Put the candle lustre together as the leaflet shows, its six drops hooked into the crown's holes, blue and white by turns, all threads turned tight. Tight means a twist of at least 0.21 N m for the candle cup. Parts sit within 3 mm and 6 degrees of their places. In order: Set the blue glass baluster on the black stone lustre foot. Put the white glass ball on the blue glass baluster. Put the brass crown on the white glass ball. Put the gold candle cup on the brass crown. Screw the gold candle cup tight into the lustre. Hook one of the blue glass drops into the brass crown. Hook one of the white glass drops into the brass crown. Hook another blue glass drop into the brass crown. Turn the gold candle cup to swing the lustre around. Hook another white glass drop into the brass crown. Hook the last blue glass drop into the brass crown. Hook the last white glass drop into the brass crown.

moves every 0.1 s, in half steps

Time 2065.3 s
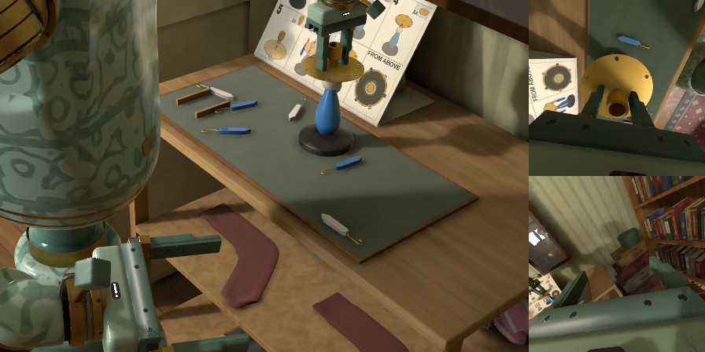C535 R498645409595507531529525408110e376632409 L537689621500600499420499440043e491582642

L500500500500500500460
L500502502500500500490
L500502502500500500490
L500502500500500500490
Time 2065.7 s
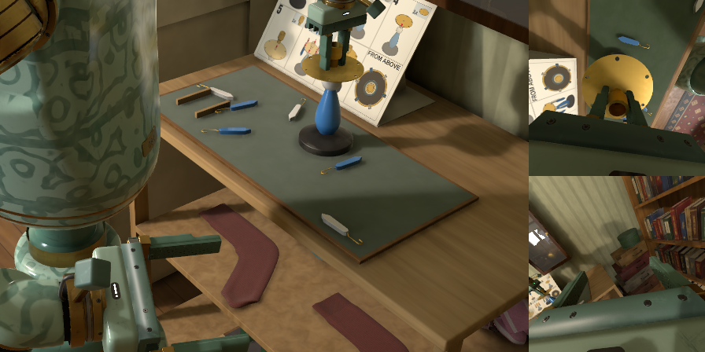C535 R498645409595507531529525408110e376632409 L537689621500600499420499440029e491582642

hold
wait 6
L500502502500500500515
hold
hold
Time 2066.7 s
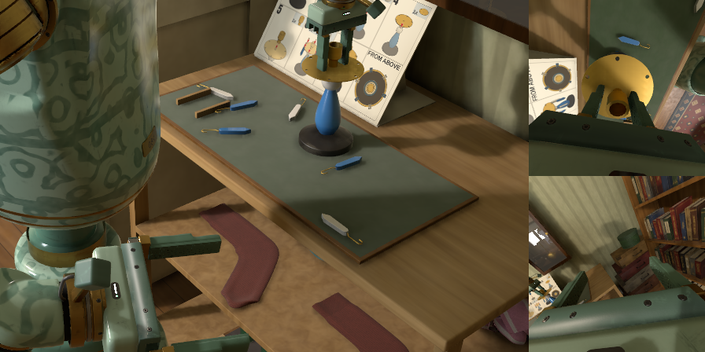C535 R498645409595507531529525408110e376632409 L537689621500600499420499440044e491582642

L498500500
L498500500500500500460
L500500500500500500460
L500502498500500500468
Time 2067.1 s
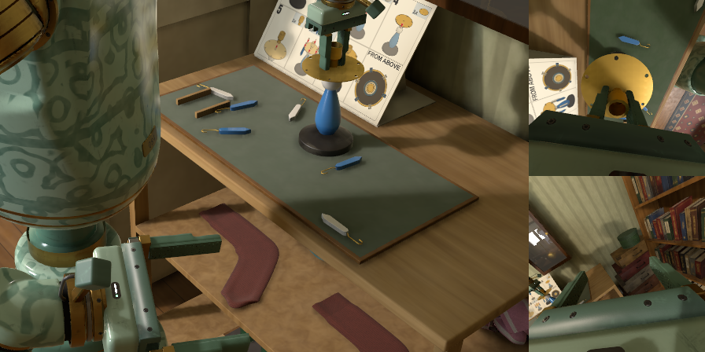C535 R498645409595507531529525408110e376632409 L537689622500600499420500440029e491582642

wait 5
L500502500
hold
hold
L500502500500500500515
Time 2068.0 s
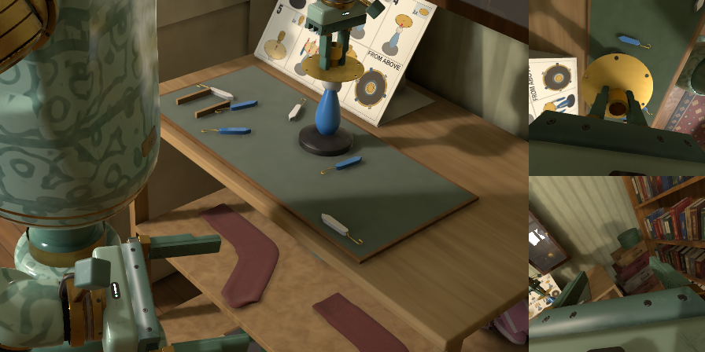C535 R498645409595507531529525408110e376632409 L537689622500600499420500440030e491582642

hold
hold
L500500500
L500500500500500500460
L500500500500500500460
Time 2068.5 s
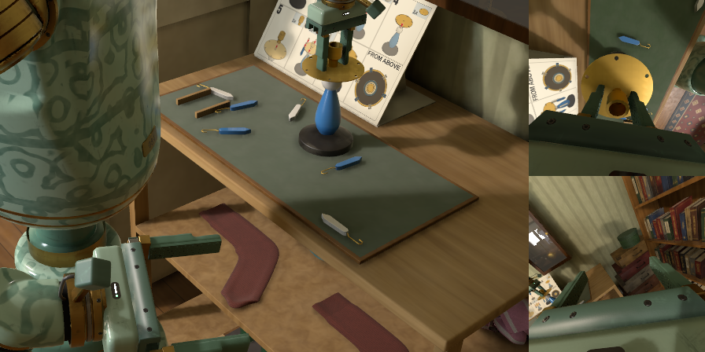C535 R498645409595507531529525408110e376632409 L537689622500600499420500440043e491582642

L500500500500500500460
L500500500500500500490
L500500500500500500490
L500500500500500500490
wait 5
L500502500
hold
hold
L500502500500500500515
hold
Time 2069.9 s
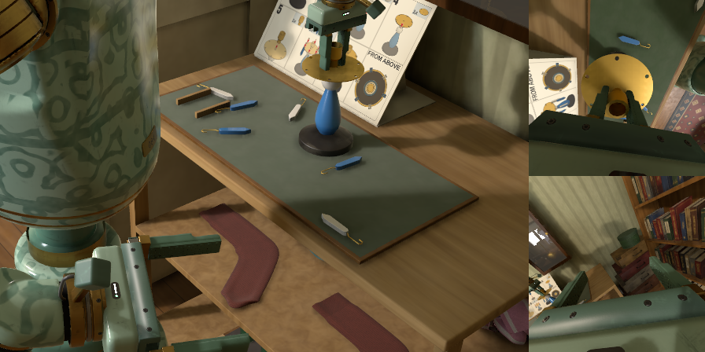C535 R498645409595507531529525408110e376632409 L537689621500600499420500440034e491582642

hold
hold
L500500500500500500460
L500500500498500500460
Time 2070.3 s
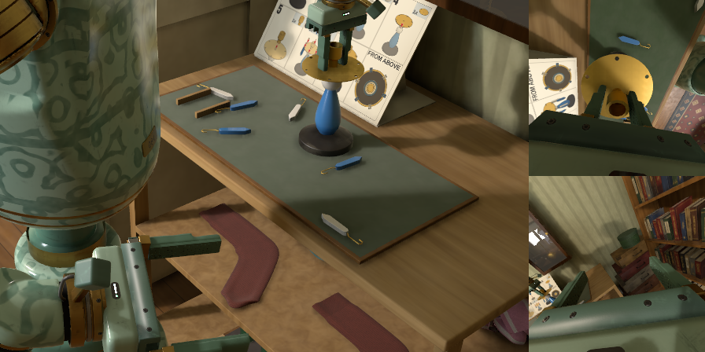C535 R498645409595507531529525408110e376632409 L537689621500600499420500440029e492582642

L500500500500500498471
hold
hold
hold
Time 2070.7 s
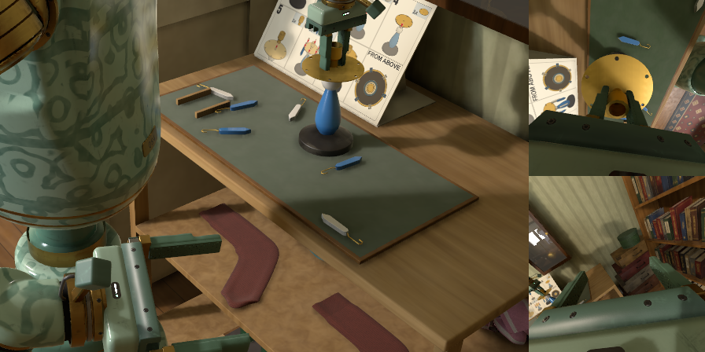C535 R498645409595507531529525408110e376632409 L537689621500600499420500440029e491582642

L500502500500500500500
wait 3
L498502500500500500515
hold
L500500500
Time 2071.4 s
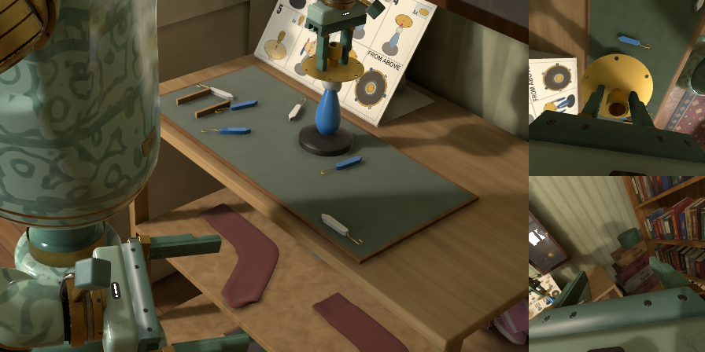C535 R498645409595507531529525408110e376632409 L537689621500600499420500440044e491582642

hold
L500500500500500500460
L498500500500500500460
L498500500500500500461
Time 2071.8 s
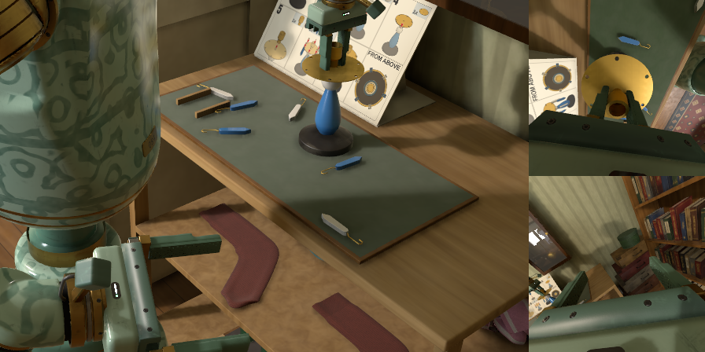C535 R498645409595507531529525408110e376632409 L537689621500600499420500440029e491582642

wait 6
L500502500
hold
hold
hold
L498502500500500500515
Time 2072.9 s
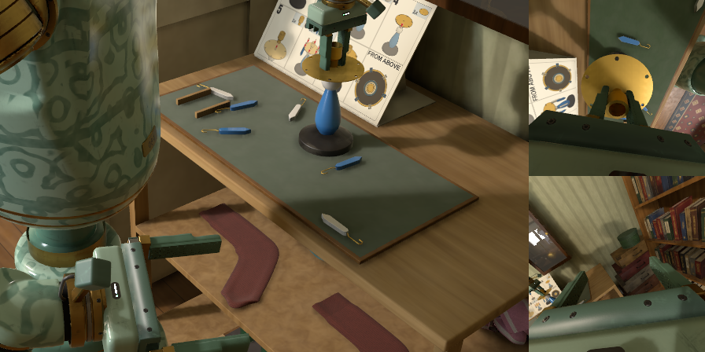C535 R498645409595507531529525408110e376632409 L537689621500600499420500440029e492582642

hold
L500500500
hold
L500500502500500500460
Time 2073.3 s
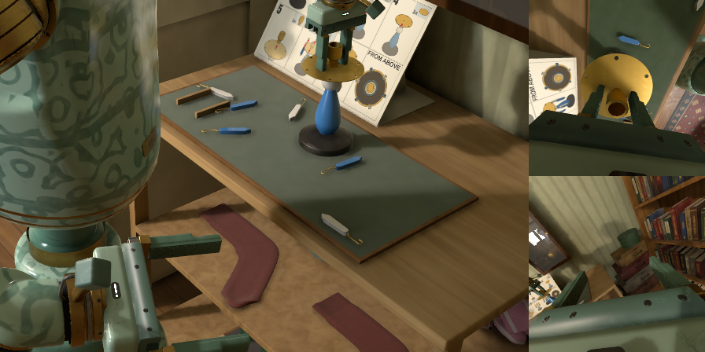C535 R498645409595507531529525408110e376632409 L537689621500600499420500440039e491581642

L500500502500500498460
L500500500498500500471
hold
hold
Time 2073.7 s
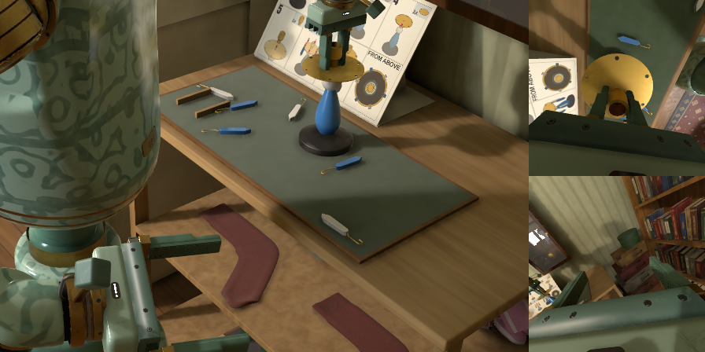C535 R498645409595507531529525408110e376632409 L537689621500600499420499440029e491582642

L500500500500500500500
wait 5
L500502500
hold
hold
L500502500500500500515
hold
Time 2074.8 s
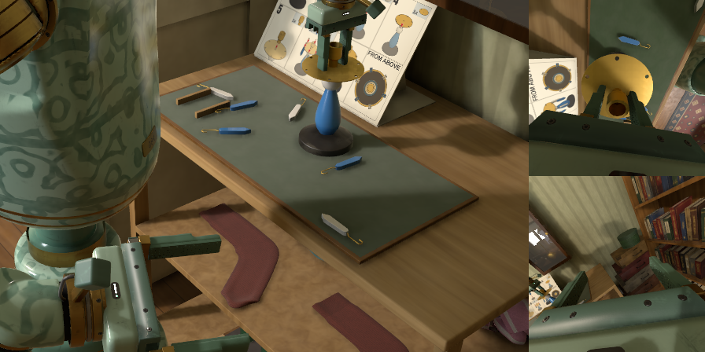C535 R498645409595507531529525408110e376632409 L537689621500600499420500440044e491582642

hold
hold
L500500500500500500460
L500500500500500500460
